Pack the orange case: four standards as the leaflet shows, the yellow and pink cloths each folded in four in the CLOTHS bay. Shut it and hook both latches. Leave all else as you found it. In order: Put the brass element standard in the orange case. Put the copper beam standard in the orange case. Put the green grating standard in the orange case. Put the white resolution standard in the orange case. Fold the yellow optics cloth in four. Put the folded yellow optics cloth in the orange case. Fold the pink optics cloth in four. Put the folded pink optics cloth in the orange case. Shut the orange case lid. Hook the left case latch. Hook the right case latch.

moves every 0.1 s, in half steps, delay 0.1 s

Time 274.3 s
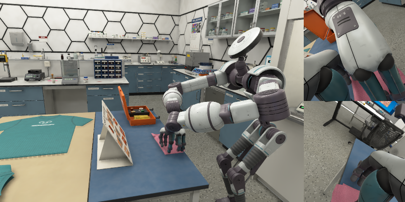C516 R546651526500600500514500401052t521522653i534595655m509594654e553591663 L526651519500600502537502407052t521478653i534405654m509406655e622553441

L500506500
hold
hold
hold
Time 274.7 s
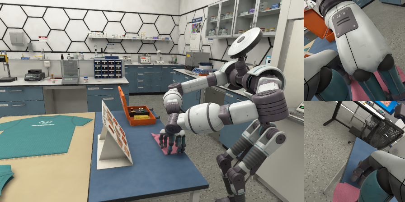C516 R546652526500600500514500401052t521522653i534595655m509594654e554591663 L526652519500600502537502407052t521478653i534405654m509406655e622554441

R500502500 L500504500
R500510500 L500510498502500498500
R500516500 L498516498501500496500
R500516500 L498514500501500496500
R500510500 L498510502
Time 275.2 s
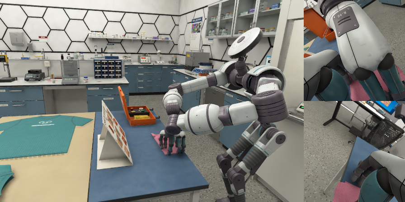C516 R546654526500600500514500401052t521522653i534595655m509594654e554592663 L526654519501600503537502407052t521478653i534405654m509406655e621555441

L500508500
hold
R500508500i500499499 L500506500500500500500
hold
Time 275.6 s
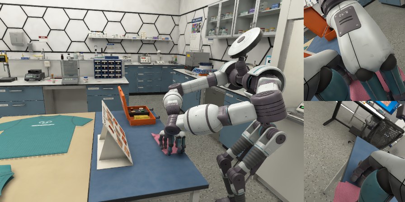C516 R546654526500600500513500401052t521522653i534594655m509594654e554592662 L526654519502600502537501407053t521479653i534405654m509406655e620555441

R500506500 L498506500
L498506498500500500500t501498501
R498506500500500500500t501500500
Ri500501501 L500506500
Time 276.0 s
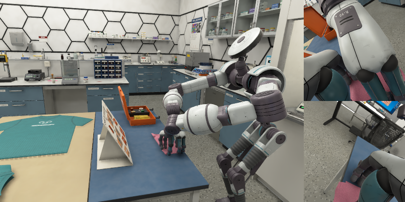C516 R546654526500600501514501401052t521522653i533593654m509594654e554592662 L526654519502600502538501407053t521479653i534405654m509406655e620555441

Lt500499500
Rt501500500
hold
hold
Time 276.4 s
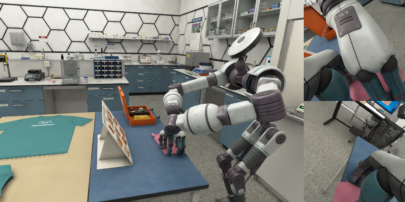C516 R546654526500600501514501401051t521522653i534593655m509594654e554592662 L526654519502600501538500407052t521478654i534405654m509406655e620554441

hold
Ri500502500
Lt500499499
L500508500500500500500
R500508500
L500506500500502498500m501499500
Ri500502500
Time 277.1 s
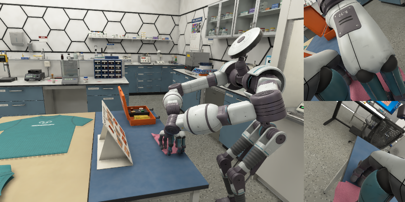C516 R546654526500600501514501401051t521522653i533594654m509594654e554592662 L526654519502600501537500407052t521478653i534405654m509406654e620555442

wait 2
R500506500 L500504500i500501500
R500502500498500500500i501503500 L500502500t500499501
hold
Ri500501500
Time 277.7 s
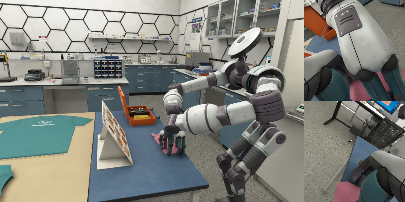C516 R546654526500600500514500401052t521522653i534596654m509594654e554592663 L526654519503600501537500407051t521478653i533406654m509406654e620555442

Ri499498500 L500502500
hold
Rt502499500 Lm499499501
R498502502t501503500i500498500m500497500 L498502502t500496499i500502500m499503500
R499502506t500505500i500496500m500495500 L497502507t500494499i500504500m500505500
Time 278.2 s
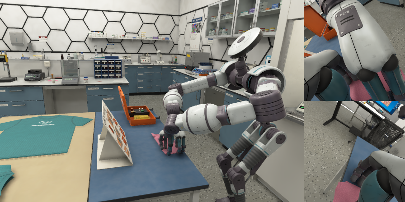C516 R546654526499600500514500401051t521522653i533594654m509593654e554592663 L526654519503600501537500407050t521477653i533407654m509406654e619555442

R499502510i500496500 L495504509t500495500i500504500m500505500
R497502510t500504500i500496500m500495500 L495502511t500497500i500504500m500505500
R497504510t500503500i500496500m500495500 L495502509t500497500i500504500m500505500
R497504508t500503500i500496500m500495500 L497504508t500496500i500504500m500505500
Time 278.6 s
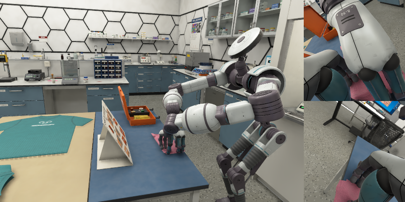C516 R545654528499600500514500401040t521528653i533589654m509588654e554592664 L526654521503600501537500407041t522473653i533411654m509412654e618555442

R499504508t500502500i500496500m500495500 L497504507t500496500i500504500m500504500
R499504506t500502500i500496500m500495500 L497502507t500495500i500504500m500505500
R499502506t500502501i500496500m500495500 L497504507t500493499i500504500m500505500
R499504508i500496500m500495500 L497504507i500504500m500505500
